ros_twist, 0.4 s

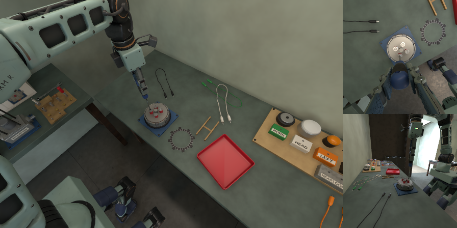R 518 132 252, 1 -1 -100, -26 -97 1, 31. Base. Camera 316 -253 689, 35 41 -84, 66 -75 -9

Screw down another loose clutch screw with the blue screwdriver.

twist: {linear: {x: 0.003, y: 0.002, z: 0.000}, angular: {x: -0.03, y: 0.00, z: -2.16}}
gripper: {position: 0.023}
cmd_vel: {linear: {x: 0.000, y: 0.000}, angular: {z: 0.000}}
